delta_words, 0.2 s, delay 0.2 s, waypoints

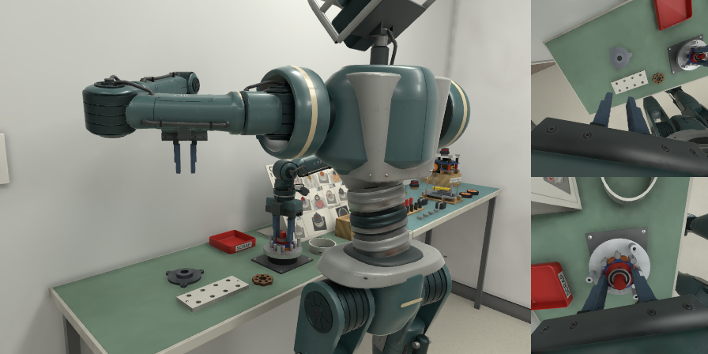R 65 420 1145, 1 100 -1, 78 -1 -62, 42. L -200 179 966, 0 100 0, 99 0 17, 25. Base. Camera 503, 0 20 98, 100 -2 0

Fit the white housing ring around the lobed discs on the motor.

R up 30 tipaway 0 open 1 L right 1 B500500500
